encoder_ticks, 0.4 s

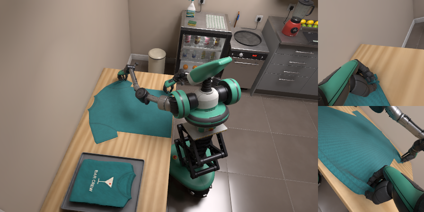R joints 69 19 -64 103 65 -71 -10, 449 107 17, 0 0 -100, 15 99 0, 13, tips 15 30 125, 21 57 126, 4 58 126, -12 57 122, -28 61 109. L joints 81 39 -51 49 39 -65 38, 735 434 17, -1 0 -100, -86 -52 1, 8, tips 15 -33 125, 21 -55 126, 4 -58 126, -12 -57 122, -28 -60 109. Torso joints 152. Base. Camera -767 720 1364, 61 -27 -75, -35 -94 5
2833,2261,1323,3215,2792,1236,1929,13,15,30,125,21,57,126,4,58,126,-12,57,122,-28,61,109,2966,2486,1470,2608,2492,1308,2479,8,15,-33,125,21,-55,126,4,-58,126,-12,-57,122,-28,-60,109,152,0,0,2048

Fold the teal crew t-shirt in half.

2834,2254,1319,3205,2789,1237,1928,0,15,40,124,21,47,124,4,49,125,-12,47,122,-28,51,110,2960,2492,1471,2620,2492,1304,2484,0,15,-42,125,21,-47,125,4,-48,125,-12,-48,122,-28,-50,110,151,0,0,2048
